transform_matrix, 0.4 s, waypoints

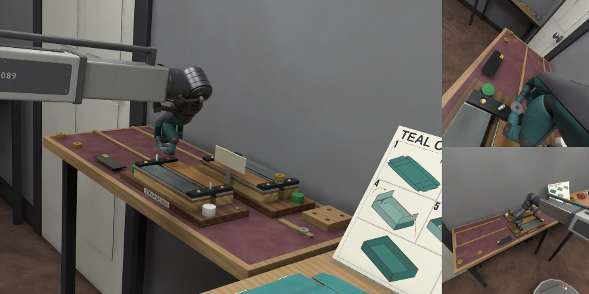R 656 291 74, -1 0 -100, -10 100 0, 1, tips 18 32 104, 19 63 105, 7 33 72, -8 29 66, -17 31 58. Base. Camera 200 -1090 527, 39 88 -28, 92 -38 9
matrix: -0.995 -0.100 -0.006 0.656 -0.100 0.995 -0.001 0.291 0.006 0.000 -1.000 0.074; gripper: 0.001; thumb: 0.018 0.032 0.104; index: 0.019 0.063 0.105; middle: 0.007 0.033 0.072; ring: -0.008 0.029 0.066; little: -0.017 0.031 0.058
base: 0.000 0.000 0.000

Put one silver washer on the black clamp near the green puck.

matrix: -0.995 -0.100 -0.006 0.646 -0.100 0.995 -0.001 0.289 0.006 0.000 -1.000 0.072; gripper: 0.000; thumb: 0.018 0.035 0.102; index: 0.019 0.060 0.103; middle: 0.007 0.032 0.073; ring: -0.008 0.029 0.065; little: -0.016 0.031 0.059
